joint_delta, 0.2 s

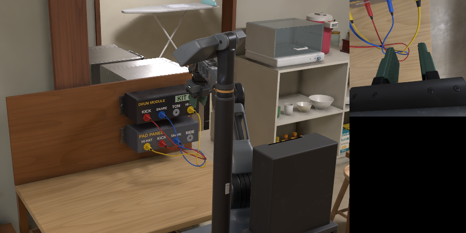R joints 18 32 58 1 72 -19, 623 -179 310, 31 -8 -95, -1 -100 8, 34. Torso joints 438. Base. Camera -1197 964 987, 82 -47 -33, -49 -87 0

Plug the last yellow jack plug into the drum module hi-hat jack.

R508498464526615498500 B500500500
